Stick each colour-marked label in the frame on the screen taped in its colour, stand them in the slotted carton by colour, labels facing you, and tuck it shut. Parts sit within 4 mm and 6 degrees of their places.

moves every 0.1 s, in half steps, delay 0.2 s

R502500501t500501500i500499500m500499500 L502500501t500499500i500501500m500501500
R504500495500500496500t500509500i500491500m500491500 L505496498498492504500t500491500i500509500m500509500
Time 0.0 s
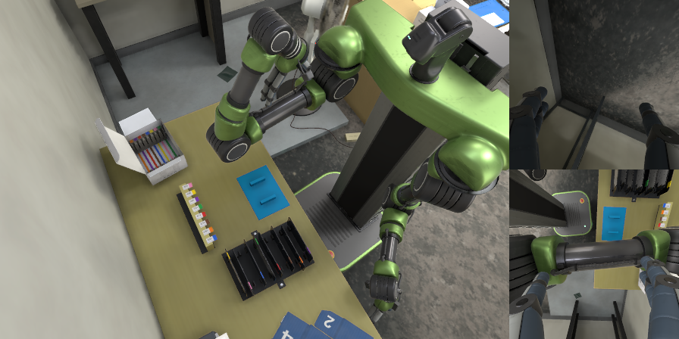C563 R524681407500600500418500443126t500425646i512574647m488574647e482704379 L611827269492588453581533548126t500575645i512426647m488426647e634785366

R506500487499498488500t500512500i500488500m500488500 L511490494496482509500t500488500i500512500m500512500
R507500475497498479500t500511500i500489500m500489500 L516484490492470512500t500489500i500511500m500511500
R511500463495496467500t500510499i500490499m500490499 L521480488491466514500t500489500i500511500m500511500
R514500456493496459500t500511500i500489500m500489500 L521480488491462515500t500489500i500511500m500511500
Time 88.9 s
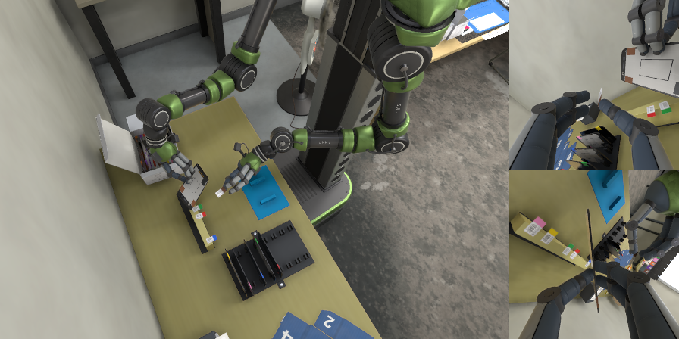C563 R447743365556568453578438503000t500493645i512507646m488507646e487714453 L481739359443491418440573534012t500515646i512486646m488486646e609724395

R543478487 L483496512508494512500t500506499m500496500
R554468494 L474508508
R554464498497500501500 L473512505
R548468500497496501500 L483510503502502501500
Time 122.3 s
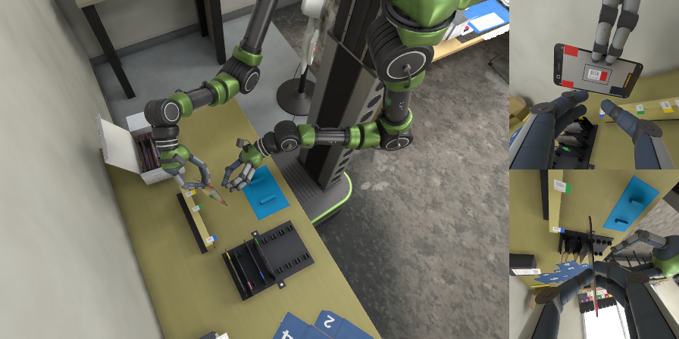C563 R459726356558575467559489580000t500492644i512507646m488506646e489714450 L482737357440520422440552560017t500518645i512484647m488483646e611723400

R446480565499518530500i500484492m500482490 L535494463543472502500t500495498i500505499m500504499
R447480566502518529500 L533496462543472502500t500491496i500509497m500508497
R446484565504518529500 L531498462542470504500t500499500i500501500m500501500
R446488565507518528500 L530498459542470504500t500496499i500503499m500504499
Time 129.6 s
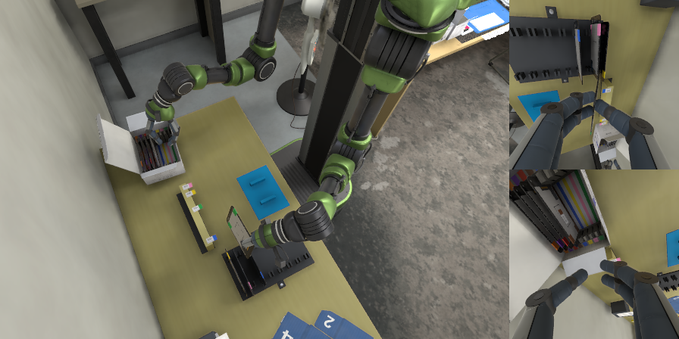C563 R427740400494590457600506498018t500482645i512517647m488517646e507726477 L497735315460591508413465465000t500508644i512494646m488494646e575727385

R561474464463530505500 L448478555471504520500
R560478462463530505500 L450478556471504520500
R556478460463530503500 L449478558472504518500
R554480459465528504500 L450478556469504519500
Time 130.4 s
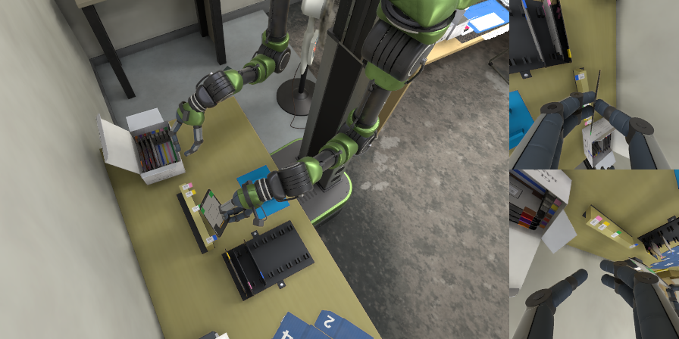C563 R445733387471566431593502463018t500482645i512517647m488517646e519728487 L480728332442579481422440484000t500508644i512494646m488494646e584728400

R546484453467526505500 L450478556471504520500
R547486451465526504500 L448478555471504520500
R547486447465528504500 L448480555472504518500
R543486450468526503500 L452482551473502516500
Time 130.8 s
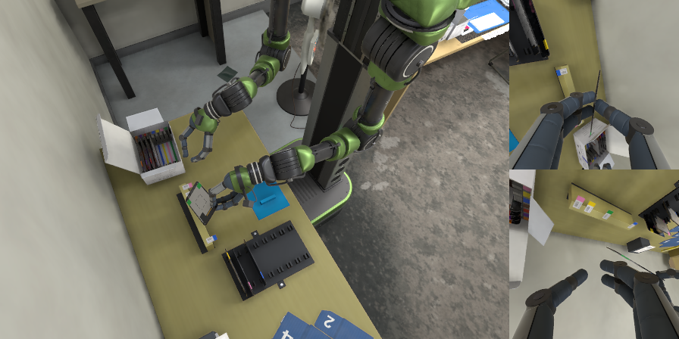C563 R451730380460554426587497451018t500482645i512517647m488517646e520728488 L472725340435570471428431495000t500508644i512494646m488494646e588728402

R535488457472522503500 L461484541478502514500
R525492470468526483500 L473488529484502510500
R514496484453536449500
R507496494437546418500
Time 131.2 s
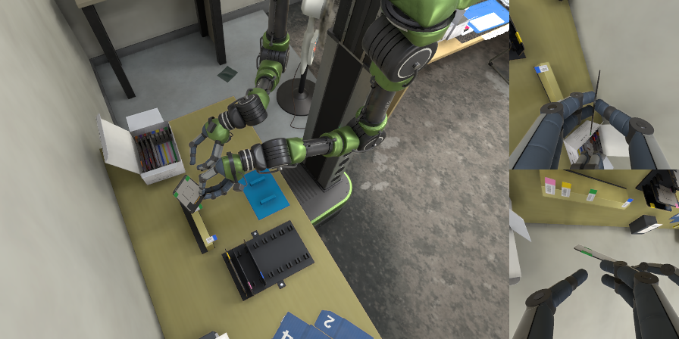C563 R457728372449541424580489440018t500482645i512517647m488517646e519728485 L464723347429560462434425506000t500508644i512494646m488494646e591728401

R504498500428552398500 L499498506
R502498501424554392500 Lt500482491i500516492m500517491
R502498501425554390500
R501498503423554389500
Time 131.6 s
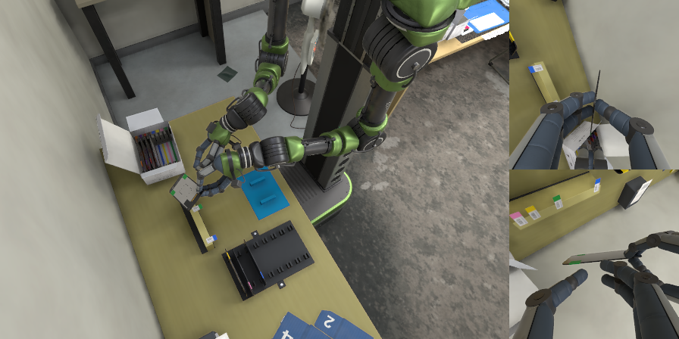C563 R459728370447537424540432439018t500482645i512517647m488517646e518728479 L463722348428558461435425508000t500508644i512494646m488494646e591728401

R503498503423552389500
R503498503424552388500
R503498503424552388500
R503496503436544406500
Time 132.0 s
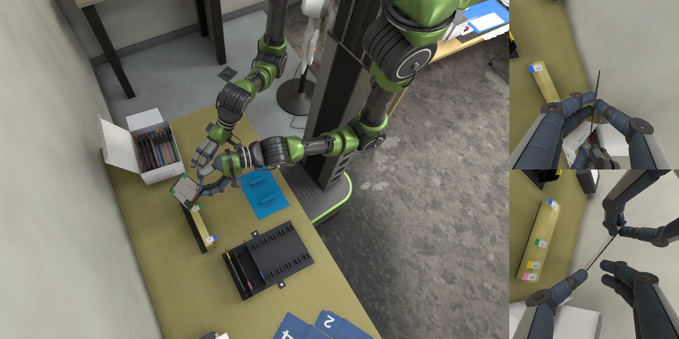C563 R458728370446537424482407468018t500482645i512517647m488517646e516728478 L463722348428558461435425508000t500508644i512494646m488494646e591728401

R503498503458530439500
hold
hold
hold
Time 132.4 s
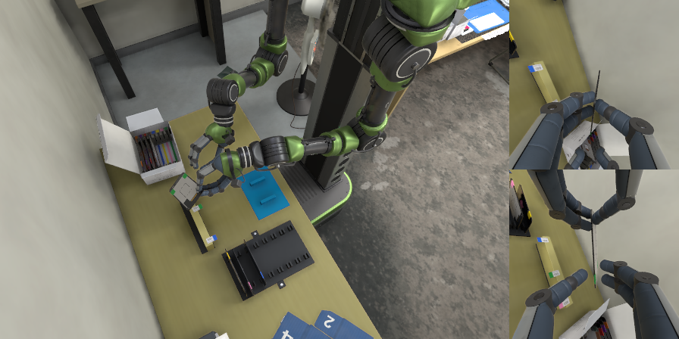C563 R459728371447538425435424507018t500482645i512517647m488517646e517728482 L463722348428558461435425508000t500508644i512494646m488494646e591728401

hold
R495504491
R489510482499498502500
R480516467
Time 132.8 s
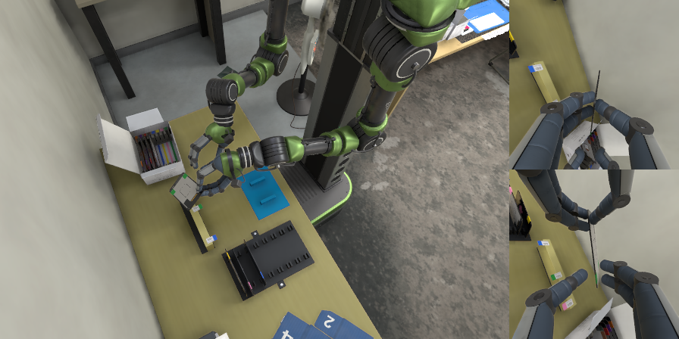C563 R458728370447538424435425508018t500482645i512517647m488517646e517728482 L463722348428558461435425508000t500508644i512494646m488494646e591728401

R475520460
R475518460
R478516466
R486510478
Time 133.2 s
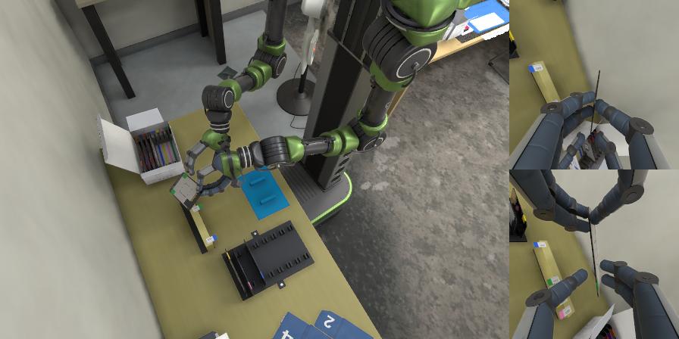C563 R455731364447538424435424508018t500482645i512517647m488517646e514727478 L463722348428558461435425508000t500508644i512494646m488494646e591728401

hold
hold
Rt500503501i500495500m500496500
Rt500504501m500495500 Lt500483491m500518490
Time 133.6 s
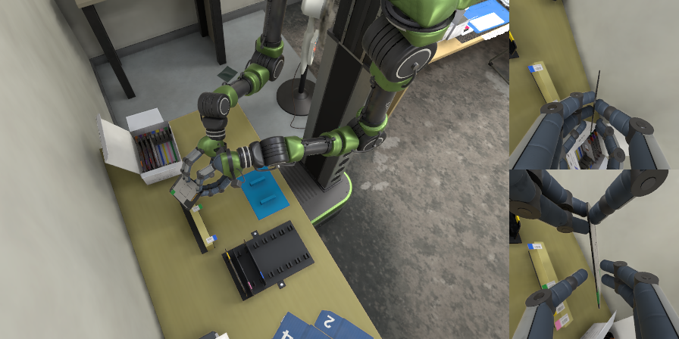C563 R453732361447538424435424508018t500482645i512517647m488517646e512727475 L463722348428558461435425508000t500508644i512494646m488494646e591728401

Rt500504500i500494500
Rt500506500i500494500m500495500
Rt500506500i500494500m500495500
Rt500505500i500494500m500495500
Rt500505500i500499499m500495500
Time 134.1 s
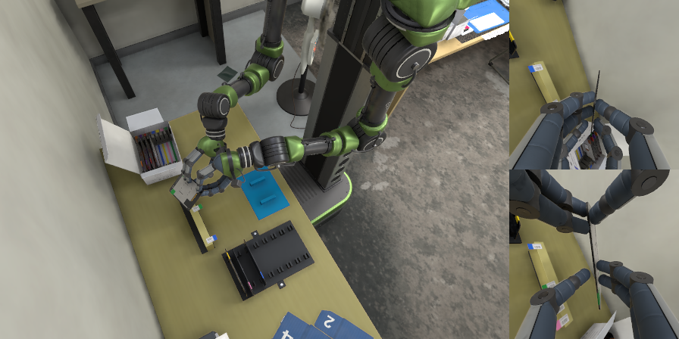C563 R453732361447538424435424508006t500488646i512510647m488512647e512727475 L463722348428558461435425508000t500508644i512494646m488494646e591728401

Rt500502500m500495500
Rt500504498i500495498m500498499
Rt500510495i500489496m500493496
Rt500516491i500485494m500488494
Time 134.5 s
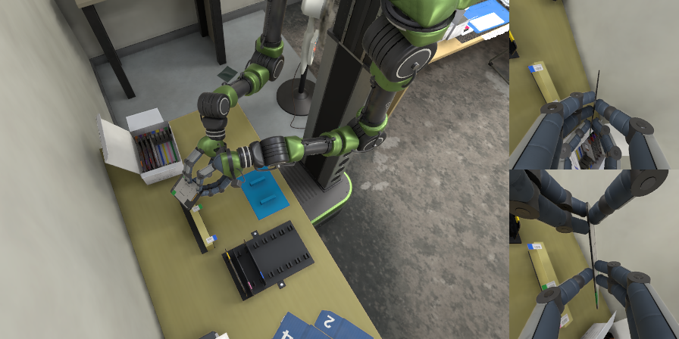C563 R453732361447538424435424508000t500491646i512509647m488508647e512727475 L463722348428558461435425508000t500508644i512495646m488494646e591728401

Rt500516491m500488494
Ri500486494
hold
L502498501499500502500
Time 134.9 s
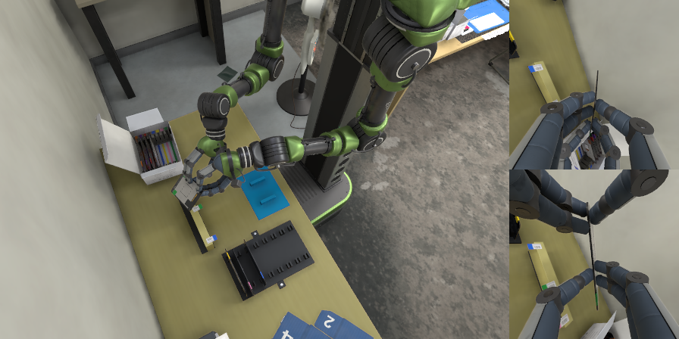C563 R453732361447537424435424508000t500493645i512507647m488507646e512727475 L463722348428558461435425508000t500508644i512494646m488494646e591728401

hold
hold
hold
hold
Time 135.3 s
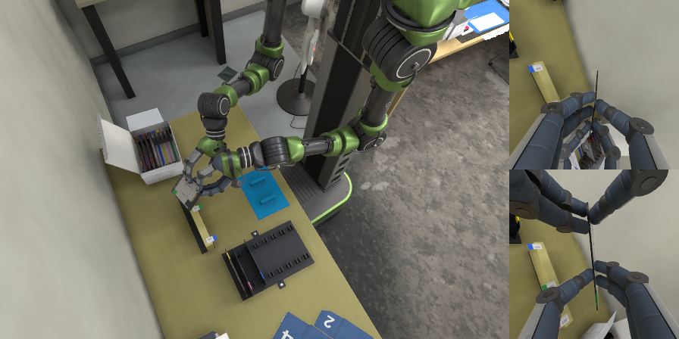C563 R453732361447537424435424508000t500493645i512507647m488507646e512727475 L463722348428558461435424508000t500508644i512494646m488494646e591728401

Lt500491496i500508496m500509496
Lt500499500i500501500m500501500
Lt500501500i500499500m500498500
Lt500502500i500498500m500497500
Lt500503499i500497499m500496499
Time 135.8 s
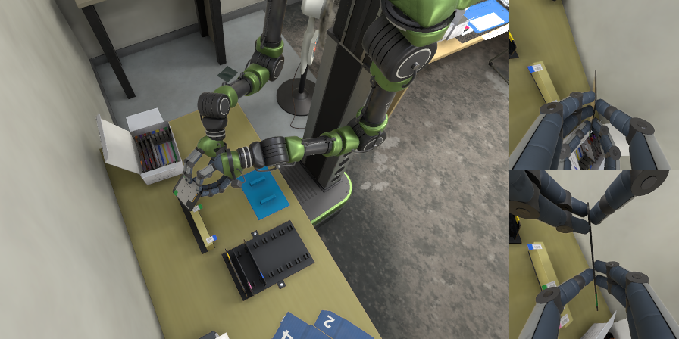C563 R453732361447538424435424508000t500493644i512507647m488507646e512727475 L463722348428557461435424508000t500510645i512493647m488493646e591728401

Lt500504500i500496500m500496500
Li500497499
Lt500501500i500498500
L505496504i500497500m500498500
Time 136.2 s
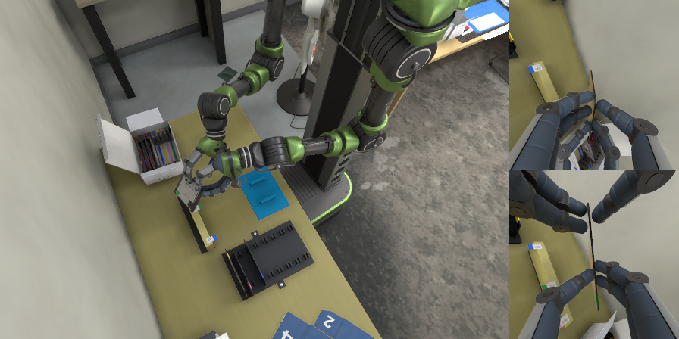C563 R453733361447538424435424508000t500493644i512507647m488507646e512727475 L463722348428557461435424508007t500514645i512489646m488489646e591728401

L512490508t500501500m500497500
R499498506 L519486511498502499500t500501501m500497501
R495498515t500514493m500487494 L529482513495502497500t500502501
R485498533499498502500 L532482513487504494500
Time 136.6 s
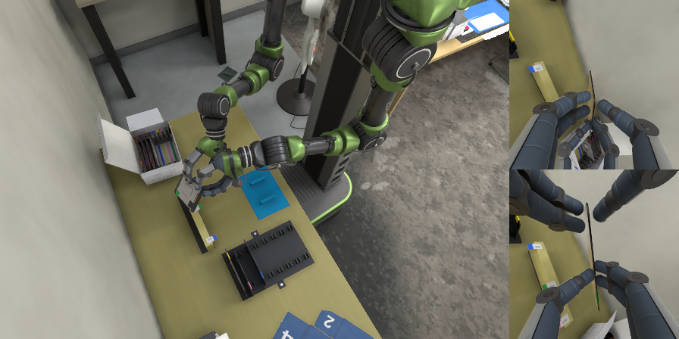C563 R453733361447538424435424508000t500493644i512507647m488507646e512727475 L464721349428557461435424508010t500514645i512487646m488487646e592728401

R475498554499496502500 L531486510480506491500i500499500
R467500571501494503500 L524494505474510486500
R462498577500492504500 L521504499466512482500
R463498575501490507500 L518510495461514480500
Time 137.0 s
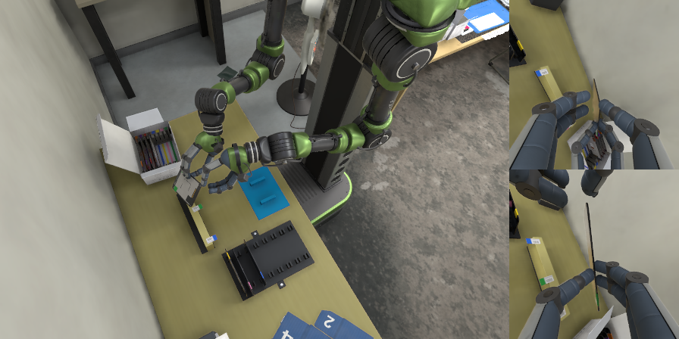C563 R449732368448537423435424507000t500493644i512507647m488507646e513727479 L469719350429557458432429517013t500515645i512486646m488485647e596727403

R467496571500486509500 L516516494456514480500
R472496564501482512500 L514518493456514480500
R476496557502480514500 L513520495455516477500
R478496552501476516500 L512520497455516477500
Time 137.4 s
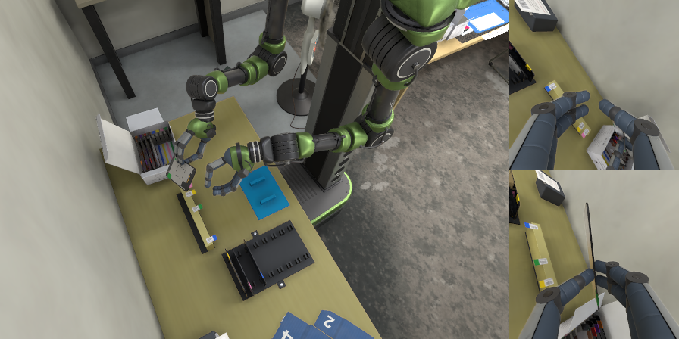C563 R444732379452536420438422502000t500493644i512507647m488507646e515728483 L471721349432555452427441535013t500515645i512485646m488485647e597727404

R481496546502474519500 L512520499455516477500
R484496539504470520500 L510522498455516477500
R487494532503466521500 L509524500457516478500
R490494526504462524500 L508526502456514480500
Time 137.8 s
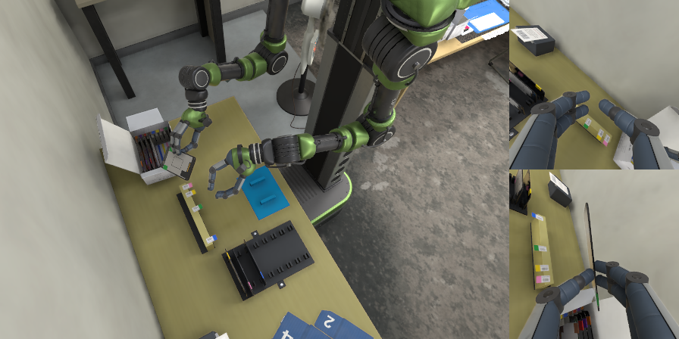C563 R440732387462532413447416492000t500493644i512507647m488507646e516728485 L473725348434550443425464556013t500515645i512485646m488485647e599726405

R494494522503460526500 L507528503456514480500
R495492520503458526500 L507528503455516477500
R496492518503458526500 L505528504455516477500
R494492517505458527500 L505530504455516477500
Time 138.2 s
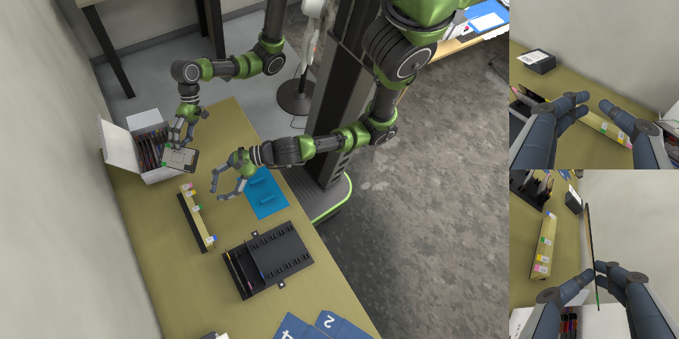C563 R439731391477530407462410480000t500493644i512507647m488507646e513728484 L474729348435543437427489568013t500515645i512485646m488485647e601726405

R495494515505458527500 L504532506457514478500
R495492515504458529500 L503534508457514478500
R497492516503458528500 L502534510455516477500
R497492516503458526500 L499536511455516477500
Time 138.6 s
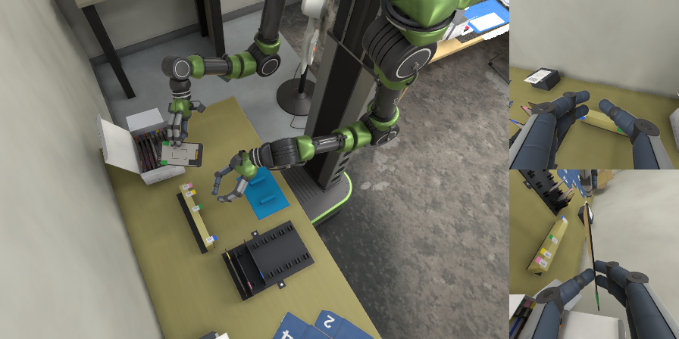C563 R438730393495530405482406471000t500493644i512507647m488507646e508727482 L474734349434535433434515573013t500515645i512485646m488485647e602726405

R497492516503458526500 L499536511455516479500
R495492515505458527500 L499538513456516480500
R497492516505456527500 L499540513457514478500
R498490514504456529500 L495540515457514478500
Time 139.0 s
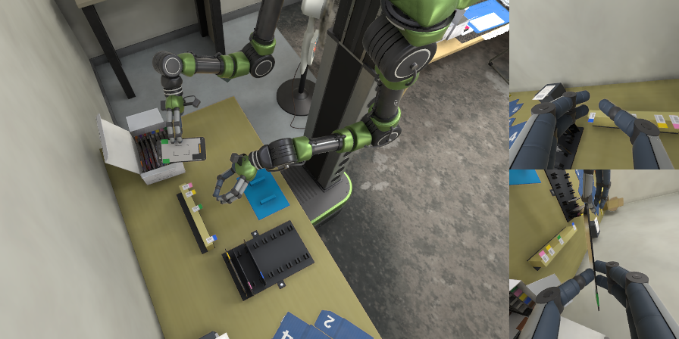C563 R438729395511532406501405468000t500493644i512507647m488507646e504726480 L474739350433527431442539572013t500515645i512485646m488485647e603725405

R498492514503456526500 L495540515455514477500
R496492514503458528500 L494542517455516477500
R496492514503458526500 L494544517455516477500
R498492514505458527500t500513494i500485493m500486493 L493546521457516478500
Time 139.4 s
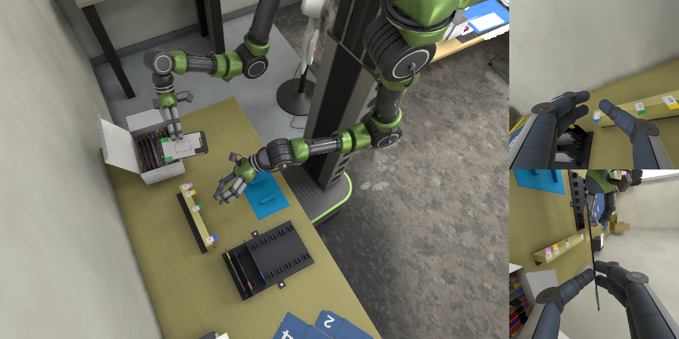C563 R438728398528537412523408469000t500493644i512507647m488507646e498725477 L473746352430519431454562564013t500515645i512485646m488485647e604725403

R498490514505458527500 L491546520457516478500
R498490514504458529500 L490546522457516478500
R498490514503458528500 L490548522455516479500
R498490514503458526500 L489550524455514479500
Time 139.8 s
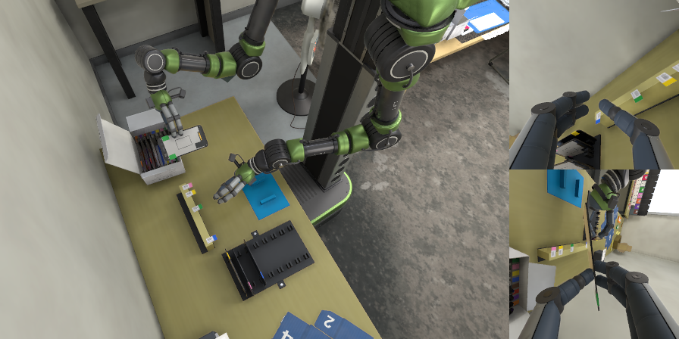C563 R437727400544546422546415476000t500493645i512507647m488507646e491722474 L471754356425510435470583547013t500515645i512485646m488485647e603726401

R499490513503456526500 L486550525455514477500
R499492513505456527500 L486548525459514479500
R497492512504458529500 L487544523463514480500
R499490513504458529500 L492534518471510487500
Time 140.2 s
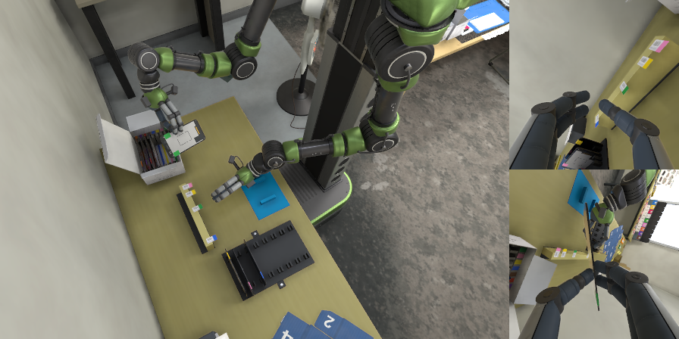C563 R437726403554554436563423487000t500493645i512507647m488507646e487720472 L469762359421504439484595526013t500515645i512485646m488485647e600726399

R499490513503458528500 L494518513
R499490511503464521500
R501494507 L501502503
R502496505501490507500
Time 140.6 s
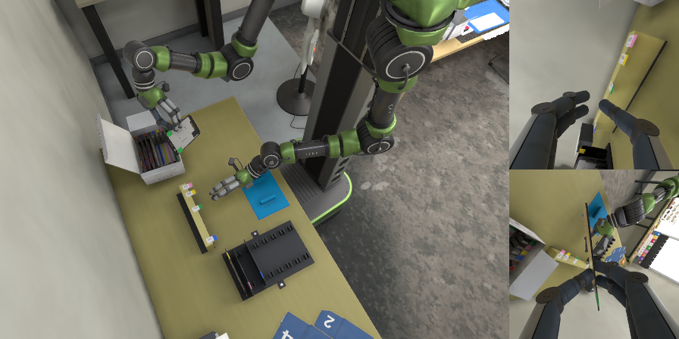C563 R436725405558564450575434502000t500493645i512507647m488507646e484719469 L467766362418501442491598515013t500515645i512485646m488485647e598727398

hold
R502498501
hold
hold
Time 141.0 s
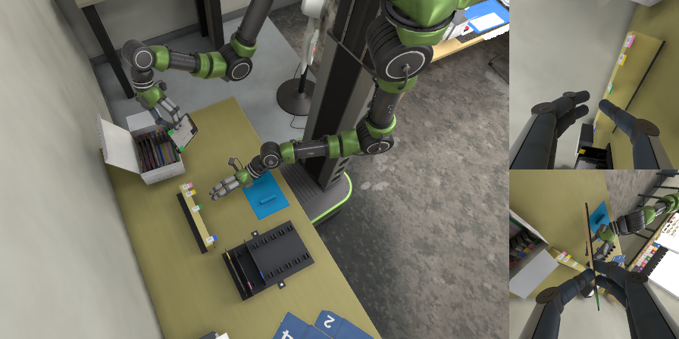C563 R436725406558566453577436505000t500493645i512507647m488507646e484718469 L467767362418501442491599515013t500515645i512485646m488485647e598727398

hold
hold
R503498499 L503500499
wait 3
L495508497495502496500
L485518493491502491500
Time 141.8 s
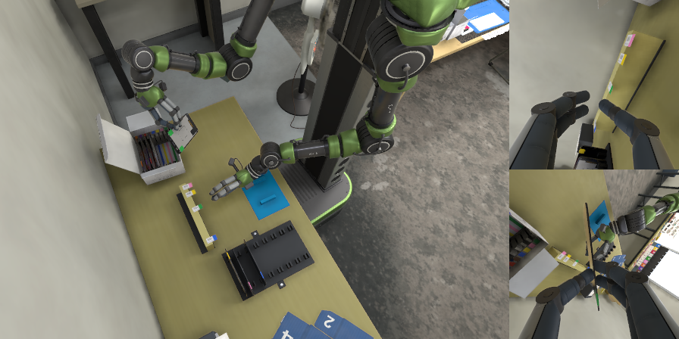C563 R436725405558566453577436505000t500493645i512507647m488507646e484718469 L467767362418501442491598515013t500515645i512485646m488485647e598727398

L473532487484502488500
L464542483480502486500
L462540482480502486500
L464530483485502489500
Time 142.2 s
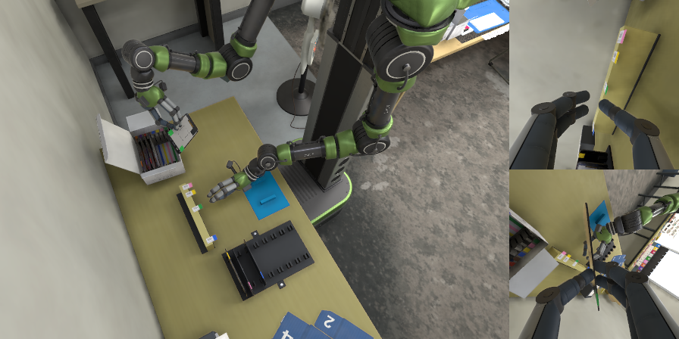C563 R436725405558566453577436505000t500493645i512507647m488507646e484718469 L464771360418502443497600507013t500515645i512485646m488485647e593728398

L469518486
L473508487t500496500i500504500m500505500
L480502491t500495500i500505500
L487500494t500495500m500506500
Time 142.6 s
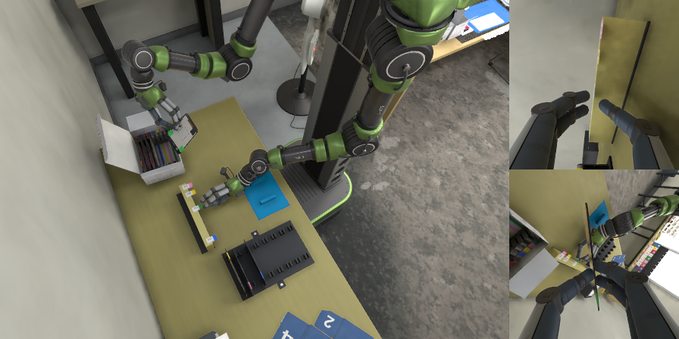C563 R436725405558566453577436505000t500493645i512507647m488507646e484718469 L458775357417502444501600501012t500515645i512486646m488486647e585728397

Lt500495500i500505500m500506500
Lt500495500i500505500m500506500
Lt500495500i500505500
Lt500499499i500501499m500502499
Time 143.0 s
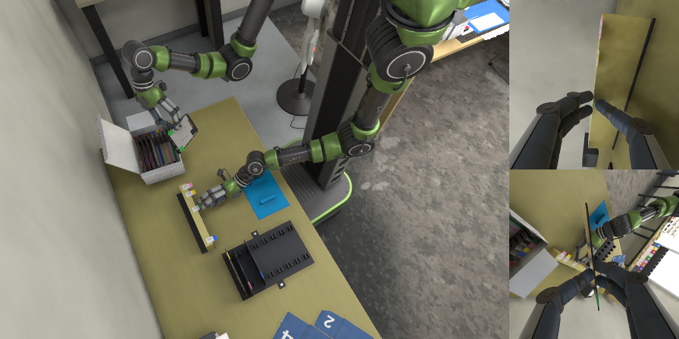C563 R436725405558566453577436505000t500493645i512507647m488507646e484718469 L456775356417502444502600501001t500509646i512491647m488492647e583728397

Lt500498498i500502499m500503498
hold
Lt500496499i500503499m500504499
hold
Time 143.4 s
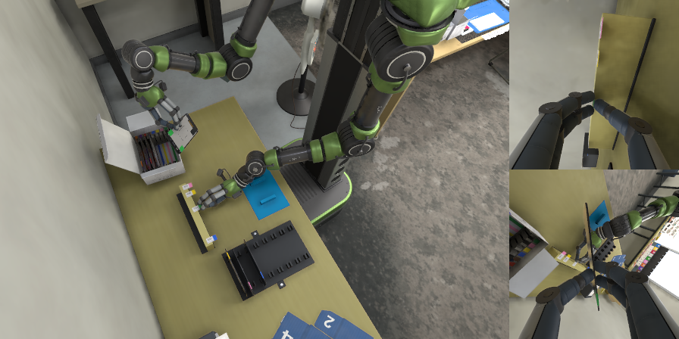C563 R436725405558566453577436505000t500493645i512507647m488507646e484718469 L456775356417502444502600501000t500508645i512493646m488494647e583728397

R503502493t500517492i500483492m500483491 L504496502t500498500i500501500m500502500
R506508477t500518491i500482491 L502494501t500501500i500500499m500500499
R510514460m500482491 L502488501t500502500i500498500m500498500
R512516450 L502482501t500504500i500497500m500497500
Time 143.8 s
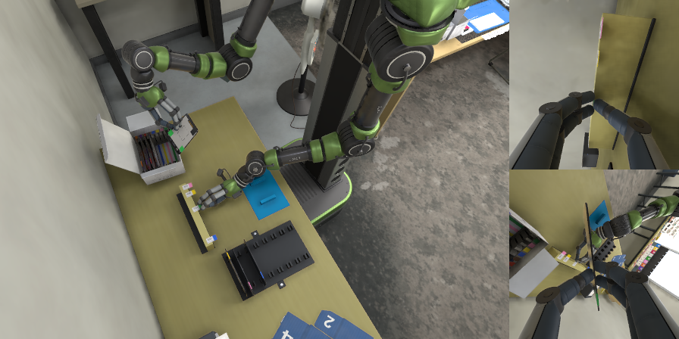C563 R436725404558566453577436505000t500493645i512507647m488507646e484718468 L456775356417502444502600501000t500508646i512492647m488494647e583728397

R513518449 L509474504t500505500i500495501m500495500
R514518447 L522466510t500507499i500495500m500493499
R514520447 L535458514501498503500t500506500i500496500
R512520446 L543452516507494510500t500506500m500496500
